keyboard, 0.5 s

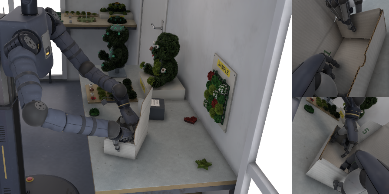R -46 988 1457, 9 98 18, 31 -20 93, 8, tips 15 30 124, 16 61 124, 7 46 59, -10 43 56, -22 42 51. L -17 1022 1610, -1 100 1, -64 -1 77, 46, tips 14 -8 124, 14 -94 125, 6 -44 73, -10 -40 65, -21 -40 58. Base. Camera 1038, 3 45 89, 100 -7 0

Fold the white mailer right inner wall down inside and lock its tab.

R> a1 r23 s3 x8 thumb 0 -1 1 index 0 1 0 little 0 -1 1
